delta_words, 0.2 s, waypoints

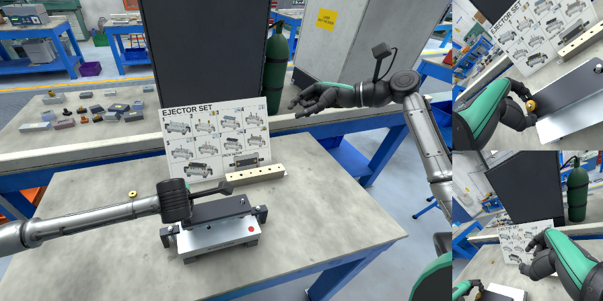R 187 273 489, -82 54 -15, -18 0 98, 16, tips 15 25 124, 15 68 125, 6 44 74, -10 40 66, -22 39 60. L -106 491 319, 0 100 0, 31 0 -95, 36, tips 15 -21 124, 24 -72 126, 6 -72 125, -10 -40 65, -22 -39 60. Base. Head -15 39. Camera 637, 0 65 76, 100 -1 0

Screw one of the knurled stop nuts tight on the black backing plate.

R left 1 close 1t500500500i499500500m500500500r500501499l500500500 L down 1 tipaway 0 close 8t500494500i500506500m500505500r500500500l501500500 B500500500 E500499
